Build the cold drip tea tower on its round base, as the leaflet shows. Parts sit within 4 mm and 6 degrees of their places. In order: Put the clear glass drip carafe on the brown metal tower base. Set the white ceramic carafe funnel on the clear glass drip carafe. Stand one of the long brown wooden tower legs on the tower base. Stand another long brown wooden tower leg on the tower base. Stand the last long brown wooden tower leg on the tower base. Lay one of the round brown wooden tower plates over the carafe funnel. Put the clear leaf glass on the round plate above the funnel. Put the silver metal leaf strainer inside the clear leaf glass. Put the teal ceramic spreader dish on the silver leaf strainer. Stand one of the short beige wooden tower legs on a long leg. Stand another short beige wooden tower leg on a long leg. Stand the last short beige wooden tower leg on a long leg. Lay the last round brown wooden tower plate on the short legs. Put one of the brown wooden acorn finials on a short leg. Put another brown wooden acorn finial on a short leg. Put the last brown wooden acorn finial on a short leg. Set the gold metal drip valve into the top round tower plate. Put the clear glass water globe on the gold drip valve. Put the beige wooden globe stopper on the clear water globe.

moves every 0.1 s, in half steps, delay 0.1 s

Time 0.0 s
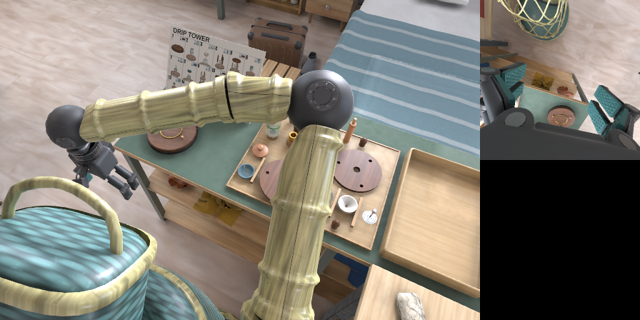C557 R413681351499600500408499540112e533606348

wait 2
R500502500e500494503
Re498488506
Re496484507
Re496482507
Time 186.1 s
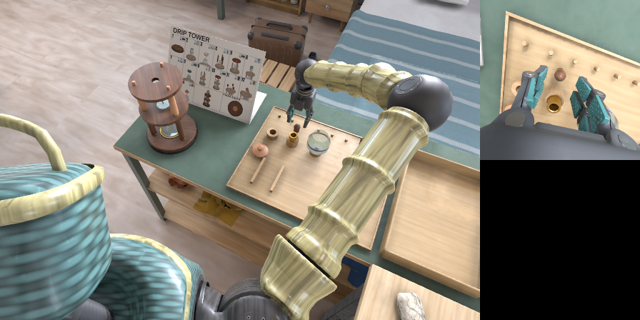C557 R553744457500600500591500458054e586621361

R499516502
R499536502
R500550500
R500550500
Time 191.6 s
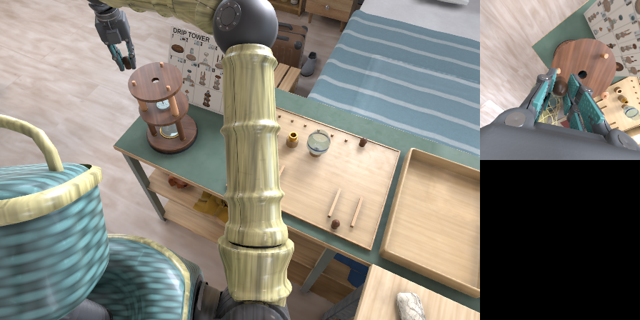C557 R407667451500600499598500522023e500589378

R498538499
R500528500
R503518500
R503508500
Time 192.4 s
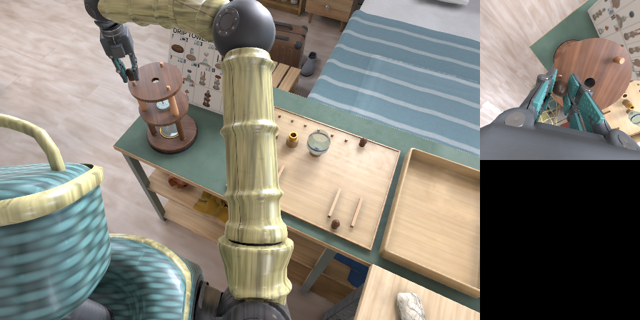C557 R407678451500600500597500522023e500593380

R500500500502500501500
R498504499503500503500
R498512499503500503500
R500520497503500503500
R500524500
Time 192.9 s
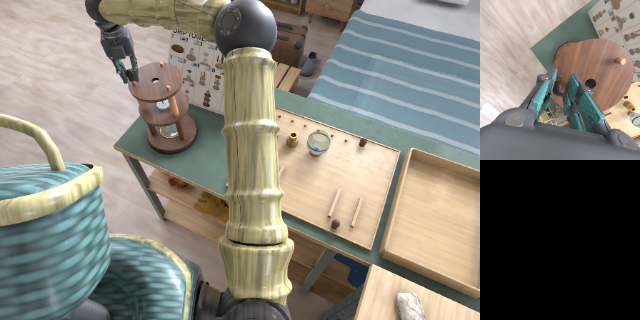C557 R407680451499600501597501522023e501593380

R500522500
R498516499
R498510499
hold
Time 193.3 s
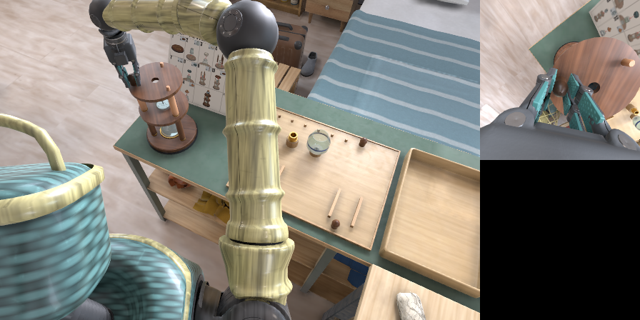C557 R407684451498600502597501522023e501594381

hold
hold
R500500500500500500515
hold
hold
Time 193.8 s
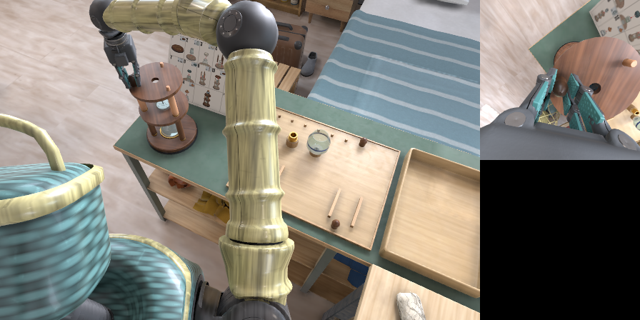C557 R407684451498600502597501522027e501594381

hold
R498498499
R498494499
R500482500
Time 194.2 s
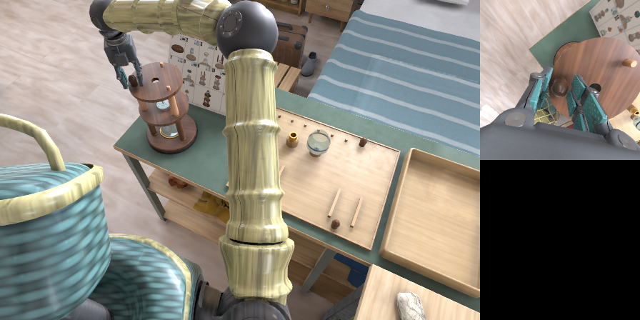C557 R407684451498600502597501522039e501594381

R500470500
R503454500
R507440498
R525438498
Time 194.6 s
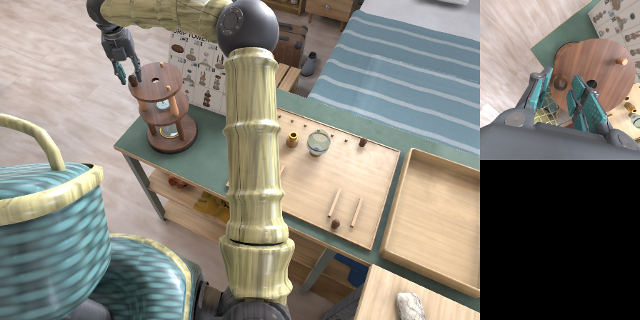C557 R407676451498600502597501522039e502591379

R554450495
R582466496500502500500e563470478
R599484494
R603500493498502499503
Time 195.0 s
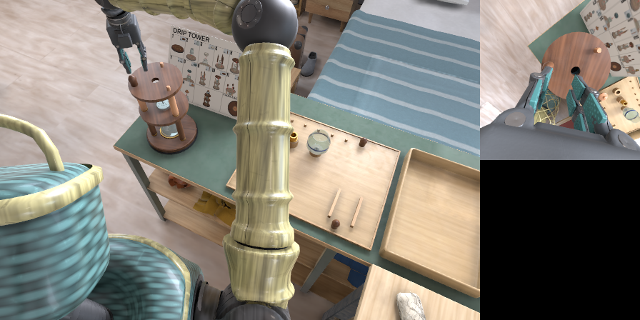C557 R421667450498600502598501521039e516584374

R603510493
R605518494498502499500
R605522494
R605526494498502499500
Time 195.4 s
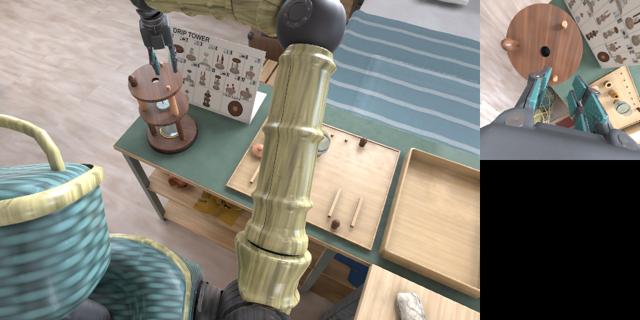C557 R444670449498600502598501520042e535584370

R603528493
R600530493500502500500
R602532494
R602532494498502499503
